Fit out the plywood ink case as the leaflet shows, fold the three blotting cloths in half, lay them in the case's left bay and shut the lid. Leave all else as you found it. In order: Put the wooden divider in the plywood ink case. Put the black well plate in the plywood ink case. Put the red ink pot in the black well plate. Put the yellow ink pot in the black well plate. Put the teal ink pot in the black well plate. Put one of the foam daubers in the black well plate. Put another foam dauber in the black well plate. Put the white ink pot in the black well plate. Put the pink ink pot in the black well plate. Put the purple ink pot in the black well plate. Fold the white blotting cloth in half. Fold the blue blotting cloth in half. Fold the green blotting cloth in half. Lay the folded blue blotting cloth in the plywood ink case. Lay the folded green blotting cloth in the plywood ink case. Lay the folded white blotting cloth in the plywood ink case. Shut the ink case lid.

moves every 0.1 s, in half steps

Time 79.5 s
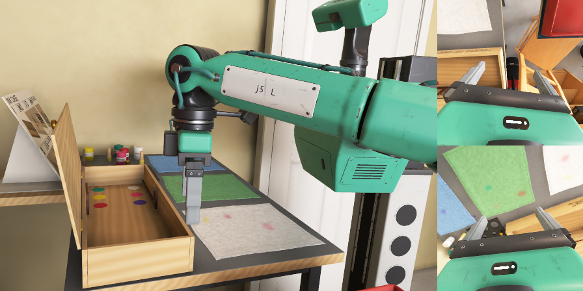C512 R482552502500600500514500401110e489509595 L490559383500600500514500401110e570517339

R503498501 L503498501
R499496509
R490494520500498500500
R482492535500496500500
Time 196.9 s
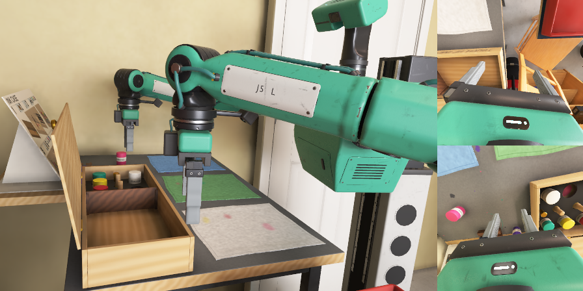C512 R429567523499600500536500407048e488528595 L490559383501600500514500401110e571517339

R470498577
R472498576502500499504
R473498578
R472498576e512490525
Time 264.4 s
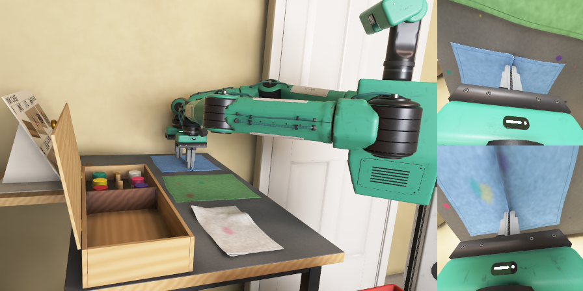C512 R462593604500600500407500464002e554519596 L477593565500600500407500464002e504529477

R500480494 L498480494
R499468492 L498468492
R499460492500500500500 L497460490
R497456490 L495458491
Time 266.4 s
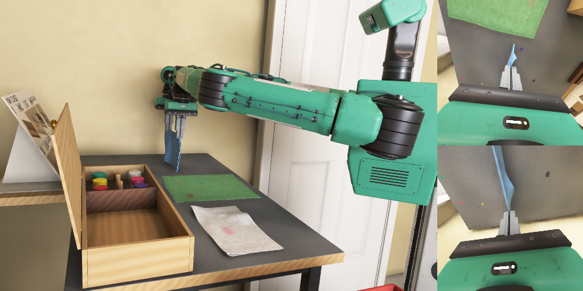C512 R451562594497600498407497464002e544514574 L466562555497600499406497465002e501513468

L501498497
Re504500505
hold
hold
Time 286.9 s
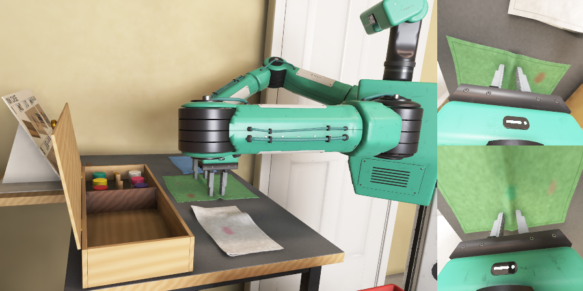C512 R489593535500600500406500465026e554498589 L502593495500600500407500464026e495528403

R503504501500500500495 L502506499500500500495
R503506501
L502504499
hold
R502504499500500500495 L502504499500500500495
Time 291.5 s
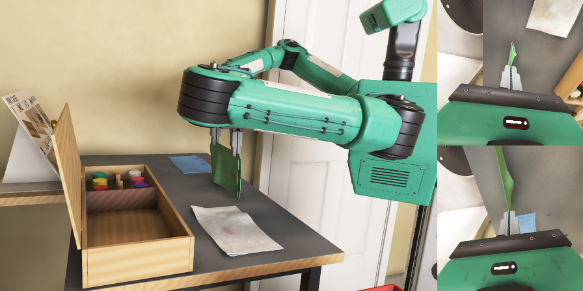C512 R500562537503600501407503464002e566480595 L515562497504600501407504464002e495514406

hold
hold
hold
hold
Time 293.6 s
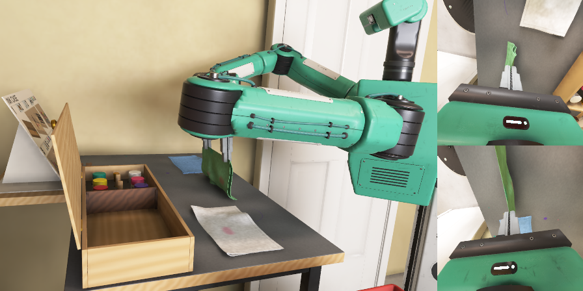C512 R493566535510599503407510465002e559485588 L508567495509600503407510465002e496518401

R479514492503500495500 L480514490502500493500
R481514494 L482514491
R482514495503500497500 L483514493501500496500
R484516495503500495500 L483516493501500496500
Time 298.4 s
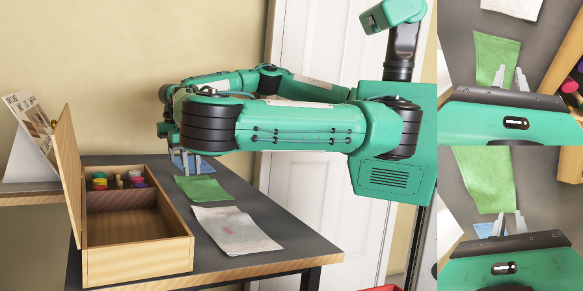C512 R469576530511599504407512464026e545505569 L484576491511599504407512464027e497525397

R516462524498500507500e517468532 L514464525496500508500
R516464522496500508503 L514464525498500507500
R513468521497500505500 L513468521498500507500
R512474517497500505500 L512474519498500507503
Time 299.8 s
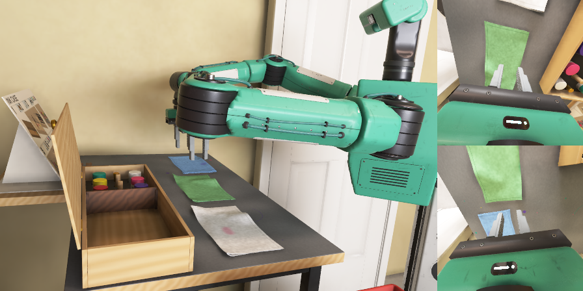C512 R473567539505600502407505464029e552496582 L487567499505600502407505464030e494518407

R510504558499500503500 L509504560e489498558
R512504570 L513506572499500503500
R512506576e519504540 L513506578
R513508578 L513508580
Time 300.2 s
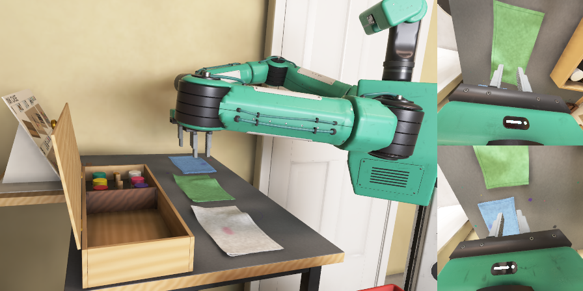C512 R474568553504600501407504464029e556496591 L489569514504600501407504464030e492518421

R513506578501500502500 L511508579501500502500
R513506578 L511506580
R513506578499500503500e523510539 L511506580501500504500
R513508578e522510535 L513508580
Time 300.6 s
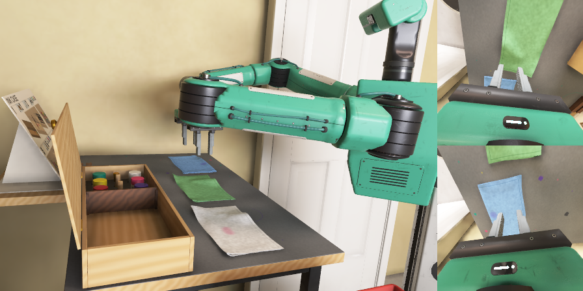C512 R476570569503600501407503464029e562497601 L491571531503600501407503464030e492519437

R513506578e521512533 L513508578
R513508578501500502500e519516532 L511506579499500503500
R512508576e522516531 L511506579
R512508576501500502500e519516527 L513508578
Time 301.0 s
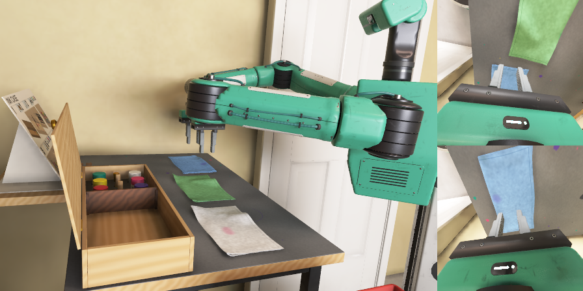C512 R478572586501600500407501464029e567499608 L493572548502600500407501464030e495519455

R511506574e519518525 L511508574501500502500
R510504564501500502500e513518521 L510506564
R509504554e509514514 L509504554
R506500538 L506502538501500502500
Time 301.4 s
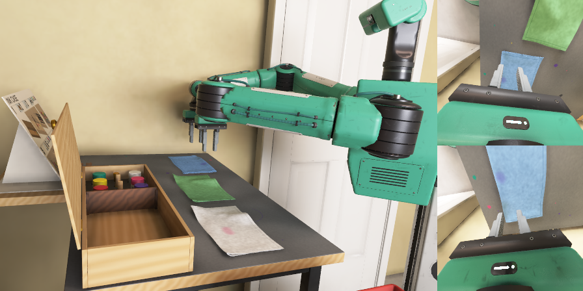C512 R480574600500600500407500464029e572501614 L495574562501600500407501464030e500520469

R505500523500500500500 L504500524
R503498510 L501500510
hold
L501498497
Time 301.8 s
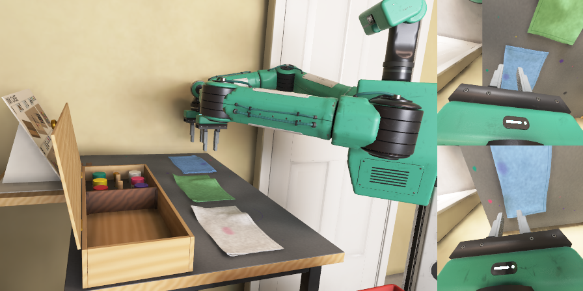C512 R480574604500600500407500464029e572502615 L495575566500600500407500464030e502520473

hold
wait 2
R501498496 L501498496
L500496494
hold
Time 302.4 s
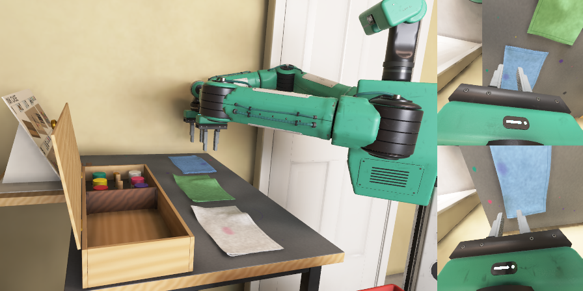C512 R480574604500600500407500464029e572502615 L495574566500600500407500464030e502520473

R503496495
hold
hold
R502506499501500502500 L504506499501500502500
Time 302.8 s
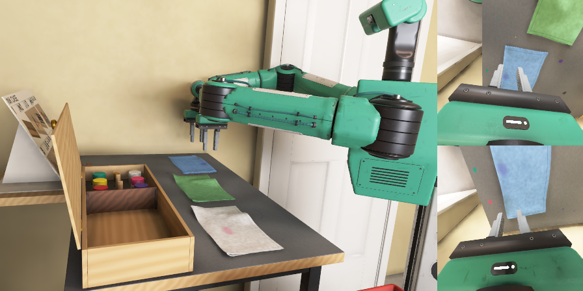C512 R481574603500600500407500464029e572502615 L495574566500600500407500464030e502520473

R504516501499500503504 L506516500501500502503
R507526502499500503500 L508528504499500503500e506510511
R507534502499500504500 L510534505499500504500
R509540501499500504500 L509540503
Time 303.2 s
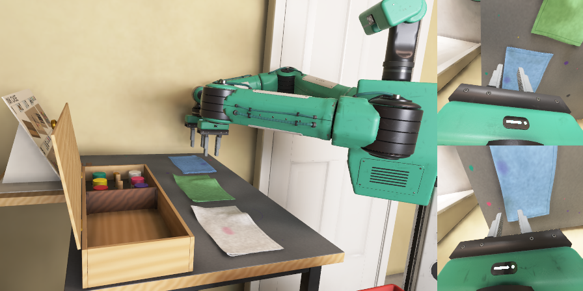C512 R482581604497600499407497464033e574504617 L496581567498600499407497464033e502522474

R506544500 L509544501501500502500
R504540499e493520498 L504542501501500502500
R501534497 L502534499
R501522497 L501524497
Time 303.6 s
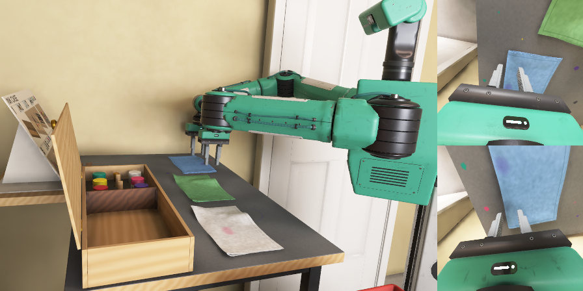C512 R482589604497600499407497464033e574508618 L497590567497600499407497464033e503527475

R501516497 L503516497
L501506497
hold
hold
R503498497
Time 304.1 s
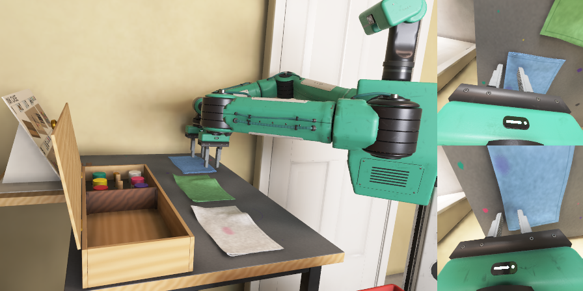C512 R482591604497600499407497464033e573509618 L497591567497600499407497464033e503528475

hold
L501498497
R501500497 L501502497
R501502497 L501504497
R501504497 L501504497
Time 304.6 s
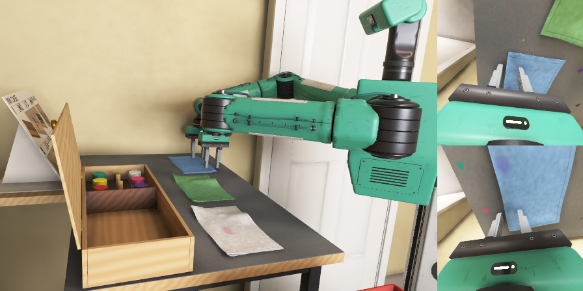C512 R482591604497600499407497464033e573509618 L497592567497600499407497464033e503528475

R499504498 L501504497
R501504497 L501504496
R501504497 L501504496
R501504497 L501504497
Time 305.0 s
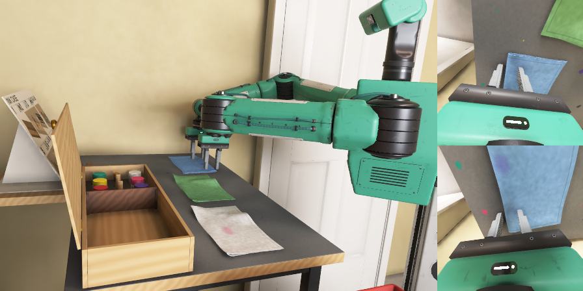C512 R482593604497600499407497464033e573510618 L497593567497600499407497464033e503529475

R501504497 L501504497
L501504497
R501504497
R501504497500500500500
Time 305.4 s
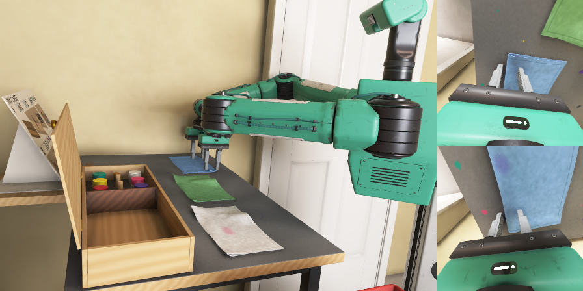C512 R482593604496600499407496464033e573510618 L497593567496600499407496464033e503529475

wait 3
R501506497 L501504497
hold
R501504497500500500496 L501504497500500500496
R499504496 L499506498
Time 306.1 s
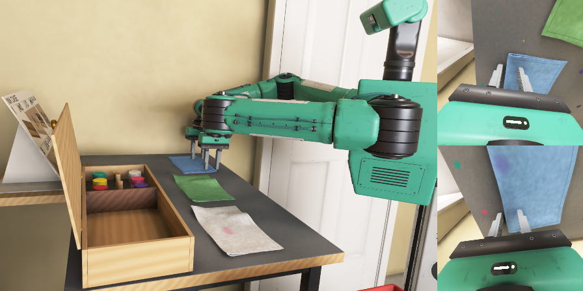C512 R482593604496600499407495464029e573511618 L497593567496600499407496464030e503529475

R499506496499500498496 L499504496499500498495
R499506496 L497504497
R499506496501500497495 L496504495501500497494
R496506495 L494506496502500499500
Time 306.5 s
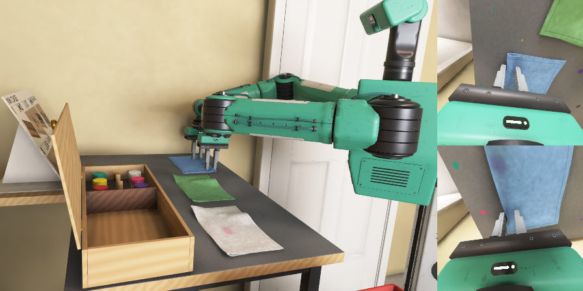C512 R481593604496600499407496464020e572511617 L496593567497600499407496464019e503529475

R496506495500500500496 L494506496500500500496
R494506496500500500500 L494504494500500500500
R494506496500500500492 L492504494500500500492
R491506492500500500492 L487506492500500500492
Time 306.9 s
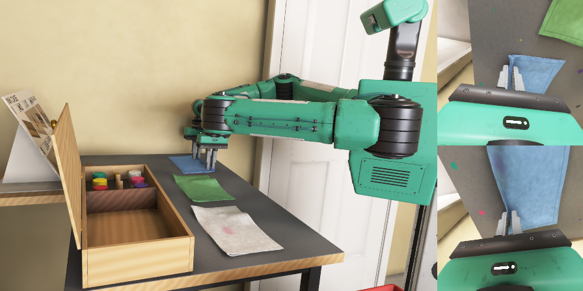C512 R480592604496600499407496464008e572511617 L495593567497600499407497465009e503529475

R489506491 L487506492500500500495
L489506493500498500495
R495506497
hold
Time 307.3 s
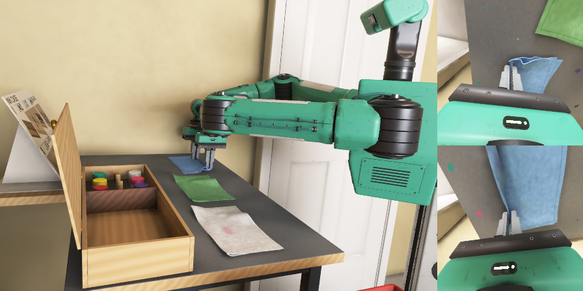C512 R479593603496600499407496464007e570512616 L494593566497600500407497464004e502530474

hold
L494506494498500501490
R497502497 L494504494
R496496495501500497500 L498500492
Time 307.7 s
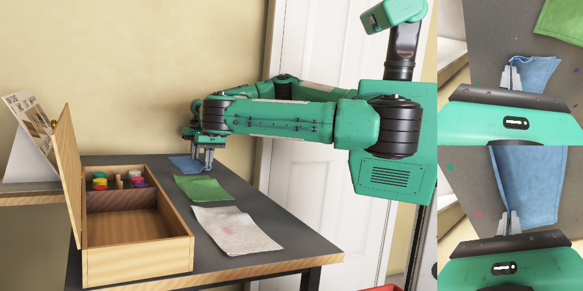C512 R479593603496600499407496464007e570512615 L493592566497600499407497464002e503529474

R494488494 L495490491500500500500
R493478492501500497495 L494480489
R495468491 L494470489502500499500
R497462490501500497500 L494464489501500497500
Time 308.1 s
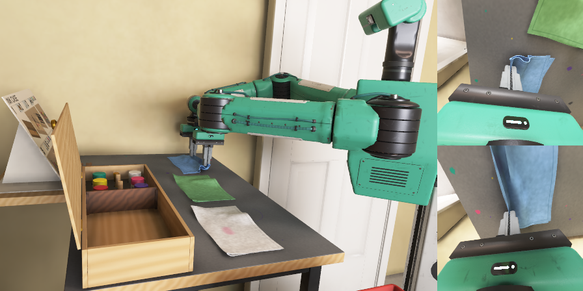C512 R477588602498600499407498464002e569510614 L492588564498600499407498464002e502528472

R495462491 L493462490
R493462492501500497500 L493464490499500498500
R493464490 L492464488499500498500
R492464488501500497500 L492464488
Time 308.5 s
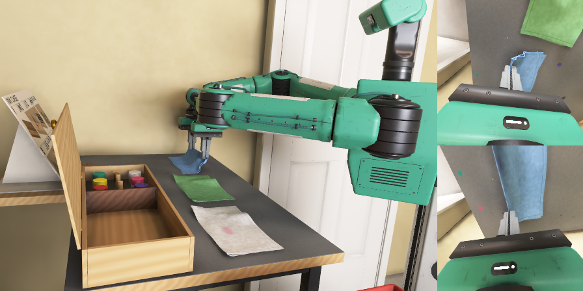C512 R475581600500600500407500464002e567508612 L490581563499600499407499464002e501525471

R493462485e485488480 L491462486
R493462485e489484480 L491462484
R493462485 L491464484
R493464485 L493464483e498478494
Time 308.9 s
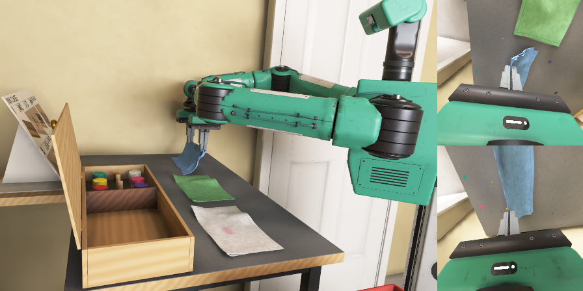C512 R474573598501600500407500464002e566504609 L488574560499600499407499464002e500521468

R493464485 L493464485
R493462485 L491464486
R493462485 L491464486
R493464485 L491464484
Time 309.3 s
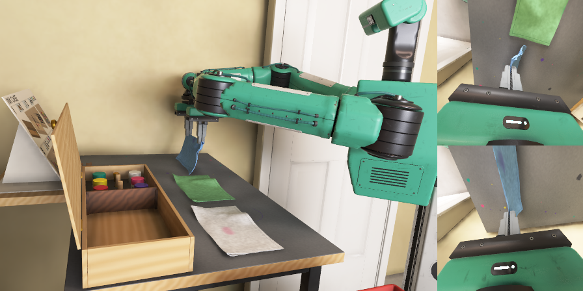C512 R472566595501600500407501464002e565501606 L486566558499600499407499464002e499516466

R493466485 L493464483
R494464487 L493464485
R494466487e489488478 L493466485
R496470487 L494472487
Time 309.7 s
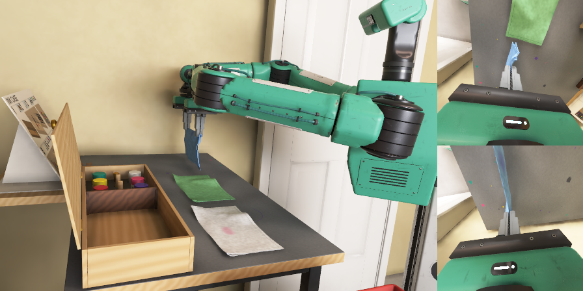C512 R470559593501600500407500464002e563498603 L484559555499600499407499464002e499513464

R497476490 L496478489
R498484494 L498484492
R501490496 L499490496
L501494497
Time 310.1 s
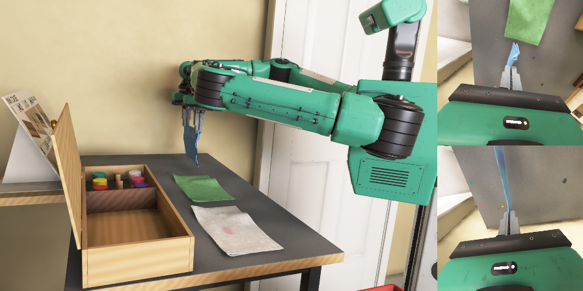C512 R469556592501600500407501464002e563497602 L483557554499600499407499464002e499512463

hold
R501498497
hold
hold
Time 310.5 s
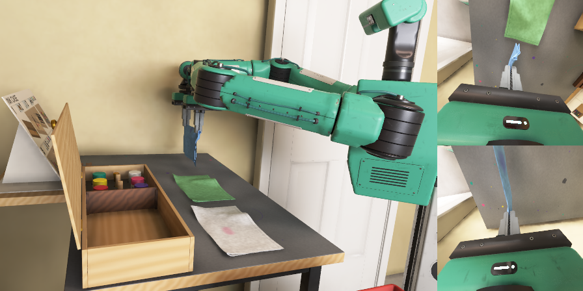C512 R469556592501600500407501464002e563497602 L483557554499600499407499464002e499511463

hold
hold
L501498497
hold
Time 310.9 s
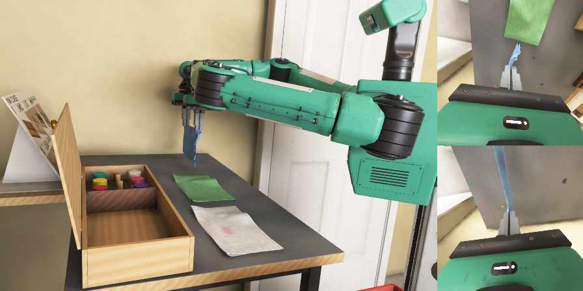C512 R469556592501600500407501464002e563497602 L483557554499600499407499464002e499511463

hold
hold
hold
hold
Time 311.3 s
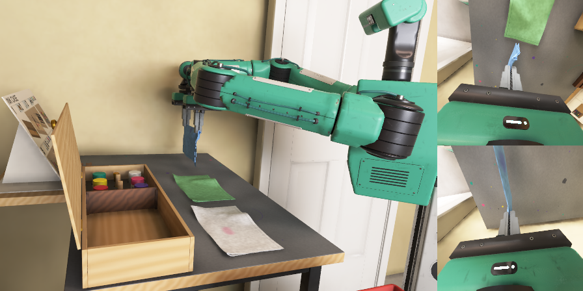C512 R469556592501600500407501464002e563497602 L483557554499600499407499464002e499511463

hold
hold
hold
hold
hold
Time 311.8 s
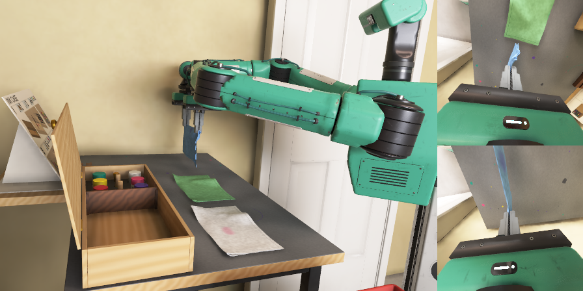C512 R469556592501600500407501464002e563497602 L483557554499600499407499464002e499511463

R504492492 L504492492
R506484486 L506486486502500499500
R508476479 L507476477
R508470472501500502500 L508470472
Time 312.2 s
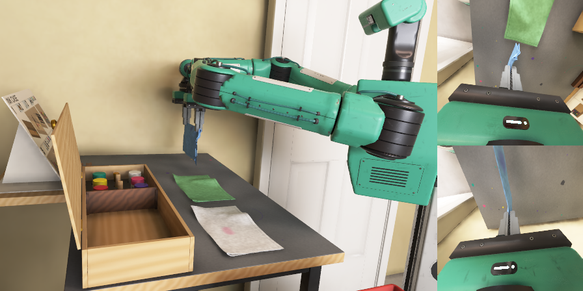C512 R470554589501600500407501464002e563495601 L484554552499600500407499464002e498511460

R509466468 L509466468
R510464467 L510464467e496482474
R510462465 L510462465499500498500e497478472
R510462465 L510462465
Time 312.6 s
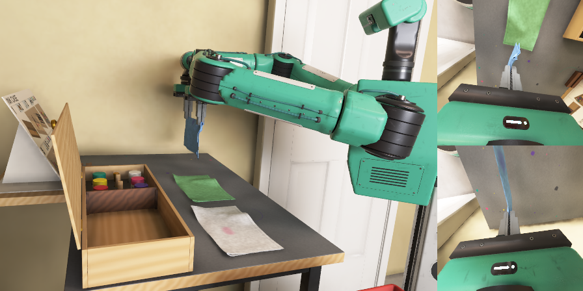C512 R472547583500600500407500465002e564491600 L486547545500600500407500464002e497506454

R507466470 L509468468
R507472475 L507474475
R506480481 L505480482
R505486488 L505486488
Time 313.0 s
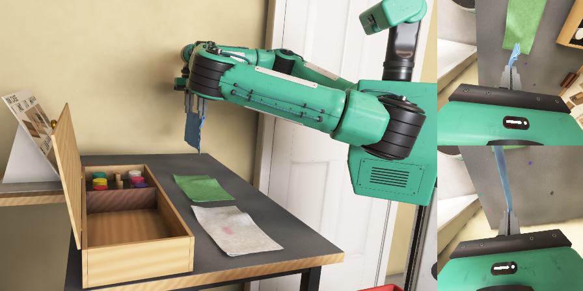C512 R473541577500600500407500464002e564488599 L487542540500600500407500464002e496504449

R504492492e494494489 L504492494
R503496497 L503496497
L503498497502500499500
hold
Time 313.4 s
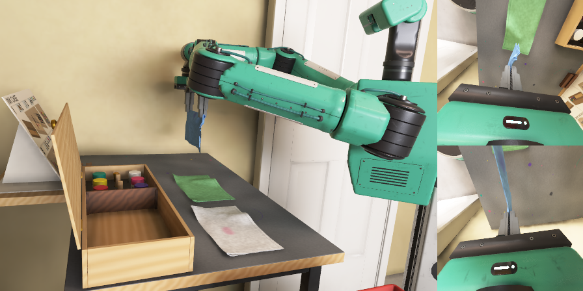C512 R473540577500600500407500464002e565486598 L487541539500600500407500464002e496503448

hold
L502498499
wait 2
L503498501
R503498501
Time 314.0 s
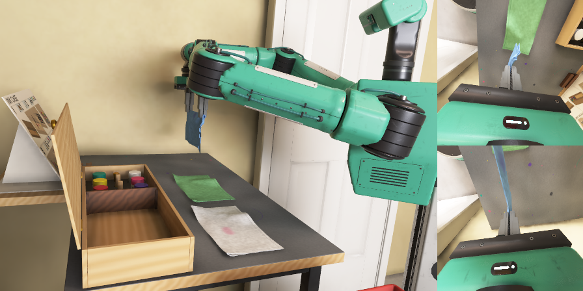C512 R473540577500600500407500464002e565486598 L487541540500600501407501464002e496504449

hold
R504498499
hold
hold
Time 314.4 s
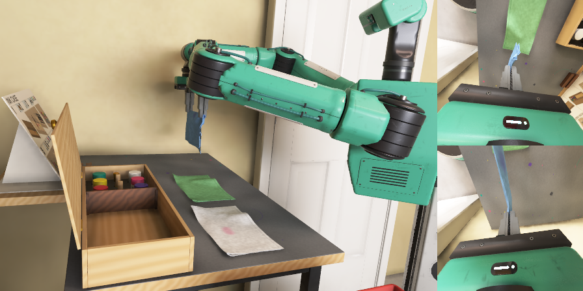C512 R473540577500600500407500464002e565486598 L487541540500600501407501464002e496504449

hold
hold
B501499503
B504498512
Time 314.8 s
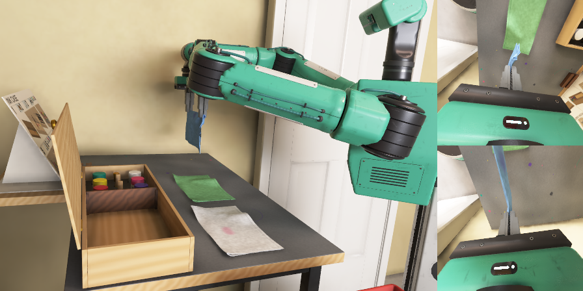C512 R473540577500600500407500464002e564486598 L487541539500600501407501464002e496504449

B508495526
B513492539
B517490551
B521489562
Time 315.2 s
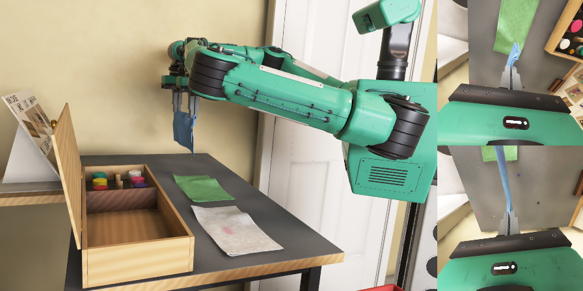C512 R460540564500600500411500455002e549487595 L478541528500600501411500454002e497504439

B523488570
B525487575
L503498497 B525486577
B525486577
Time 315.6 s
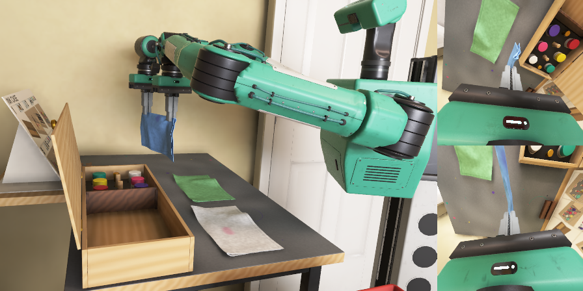C512 R438540534500600500423500437002e519487583 L463541503500600501423501437002e501504420

B524487573
B523488567
B520489560
B516491550
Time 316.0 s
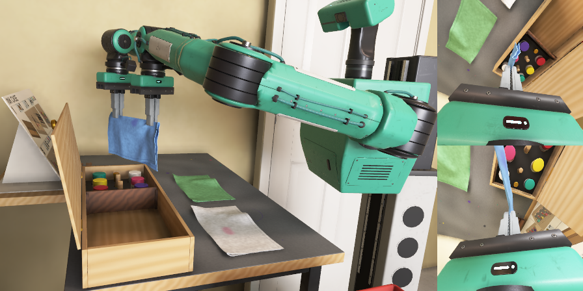C512 R424540503500600500437500423002e493486567 L455541477500600501437501423002e508504403

B512494537
B507496523
hold
hold
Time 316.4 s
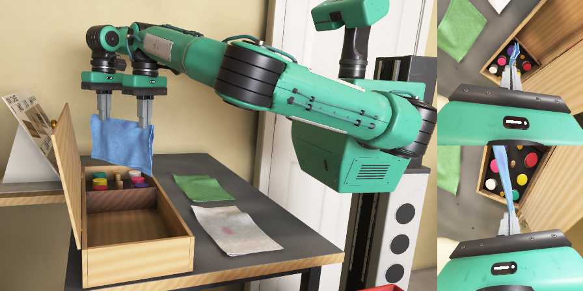C512 R421540490500600500443500418002e485486559 L453541467500600501443501418002e512504397

hold
hold
hold
hold
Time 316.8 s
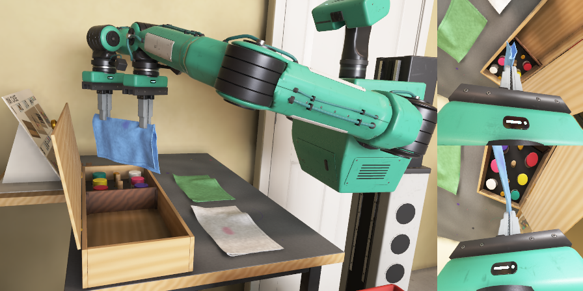C512 R421540490500600500443500418002e485487559 L453541467500600501443501418002e512504397

hold
hold
hold
hold
